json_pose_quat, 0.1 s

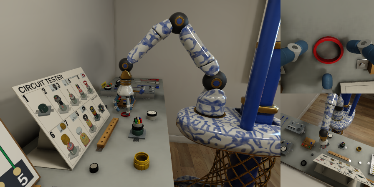R 515 31 31, 1 0 -100, 52 86 1, 66, tips 0 -41 147, 35 20 147, -35 21 146. Base. Camera 301 856 390, 15 -94 -29, -99 -17 3
{"arm": {"position": [0.515, 0.031, 0.031], "rotation": [0.004, 0.268, 0.963, 0.003], "gripper": 0.066, "thumb": [0.000, -0.041, 0.147], "index": [0.035, 0.020, 0.147], "middle": [-0.035, 0.021, 0.146]}, "base": [0.000, 0.000, 0.000]}

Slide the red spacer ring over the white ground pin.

{"arm": {"position": [0.514, 0.032, 0.027], "index": [0.036, 0.020, 0.147]}}
